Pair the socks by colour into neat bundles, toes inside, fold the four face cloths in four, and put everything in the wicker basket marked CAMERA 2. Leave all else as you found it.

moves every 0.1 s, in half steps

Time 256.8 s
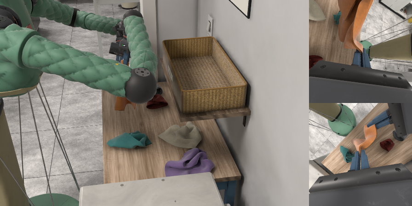C530 R461685656479597510541500591005e477644526 L448703675480574436404473498003e375675803

R492492498500528500500 L502476512510498492500
R492492496500528500500e496500490 L502476512510498492500e512478508
R494492496502528502500e496500490 L500476514512498492500
R494492496502528502500 L502476512512498492500
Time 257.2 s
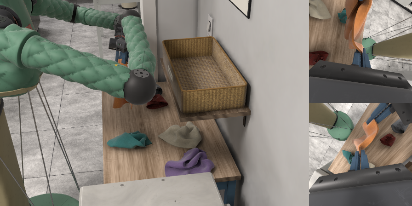C530 R460684656481597514559500581005e477644523 L449699678485580442402479495003e376669805

R492492496502528502500 L500478512510500494500
R492492498502528500500 L502478512508500494500
R492492500502528500500 L502476512508498494500
R492494500502526502500 L500476512510498492500
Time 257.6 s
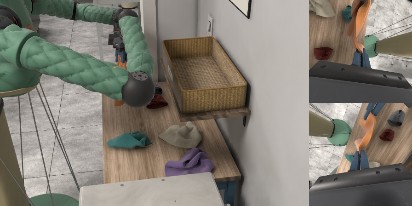C530 R458683656483597519574499567005e476645521 L450694681489584448402483493003e377666806

R492494500502526502500 L500476512510498492500
R494492498502528502500 L502476510508498494500
R494492500502528500500 L502476510508500494500
R494492500502528500500 L502476510510500492500
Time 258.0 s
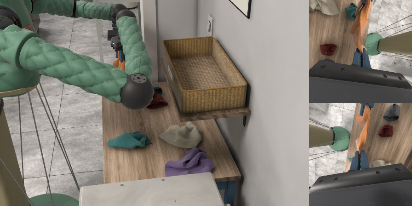C530 R457682656486596523586500551005e475647519 L450690684494588453401489492003e377663808

R492492500502528500500 L502476512510498492500
R492492500504528502500 L500478512510498494500
R492494502504528502500 L500476512508498494500
R494494502502528502500 L502476510508500494500
